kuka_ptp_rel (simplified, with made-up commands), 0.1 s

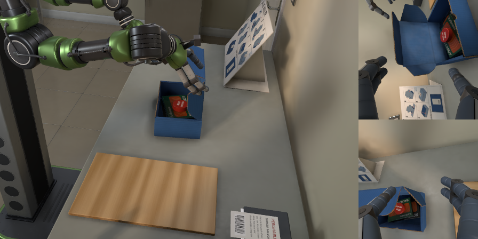R joints 12 7 103 64 -86 68, 622 -177 265, 64 28 -72, 15 -96 -24, 84, tips 0 -51 146, 12 49 147, -12 50 147. L joints -6 -29 122 11 -60 -28, 451 112 205, 85 -46 -27, -19 20 -96, 116, tips 0 67 145, 12 -65 147, -12 -66 146. Torso joints 817. Base. Camera 642 -1070 757, -6 81 -59, 99 13 7

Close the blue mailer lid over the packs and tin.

R: GRIP(84.2)
L: PTP_REL {A1 -1.66, A2 0.77, A3 -0.54, A4 -3.24, A5 0.49, A6 -5.31}
L: GRIP(116.2)
